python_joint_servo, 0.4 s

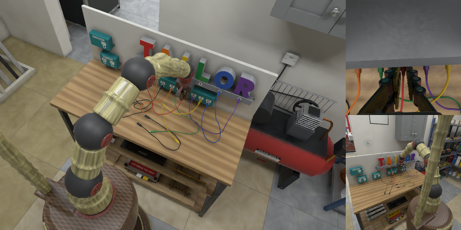R joints 11 25 34 71 4 36 -14, 736 -121 74, 23 0 -97, 0 -100 0, 11. Torso joints 215. Base. Camera -145 -344 1164, 55 17 -82, 41 -91 9
arm.servo_j([0.186, 0.437, 0.599, 1.247, 0.068, 0.627, -0.239])
arm.gripper.move(0.011)
torso.move(0.215)
base.move(0.000, 0.000, 0.000)

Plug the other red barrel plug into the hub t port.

arm.servo_j([0.188, 0.421, 0.606, 1.258, 0.082, 0.608, -0.251])
arm.gripper.move(0.022)
